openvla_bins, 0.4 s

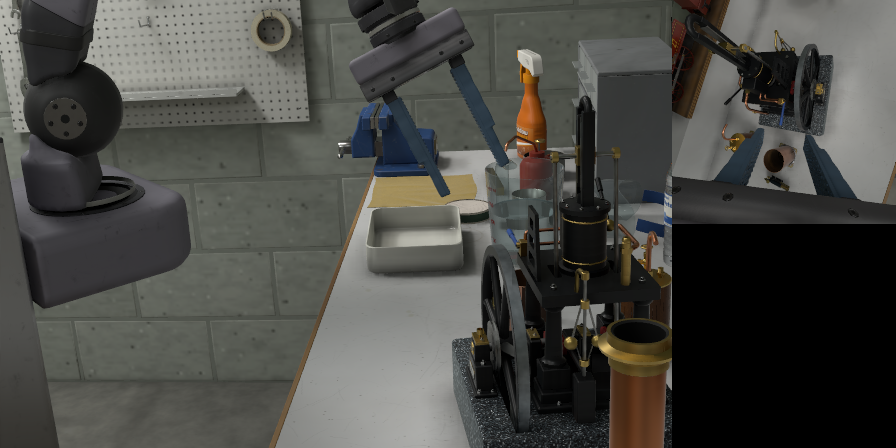R 148 -59 1084, 47 88 6, -88 46 11, 60. Camera 566, -7 -95 -32

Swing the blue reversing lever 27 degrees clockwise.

133 137 130 128 133 127 120
